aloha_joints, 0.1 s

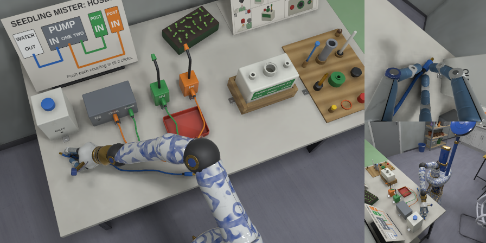R joints 14 63 40 87 -10 -5 23, 721 245 19, 60 52 -60, 80 -45 40, 19, tips 0 -17 147, 16 9 147, -15 9 147. Torso joints 460. Base. Camera 175 170 1242, 32 -25 -91, -58 -81 2
[0.237, 1.101, 0.698, 1.526, -0.178, -0.095, 0.402, 0.13, 0.000, -0.017, 0.147, 0.016, 0.009, 0.147, -0.015, 0.009, 0.147, 0.460, 0.000, 0.000, 0.000]

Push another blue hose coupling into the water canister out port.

[0.223, 1.096, 0.681, 1.529, -0.170, -0.107, 0.405, 0.07, 0.000, -0.012, 0.147, 0.011, 0.007, 0.147, -0.010, 0.006, 0.147, 0.460, 0.000, 0.000, 0.000]
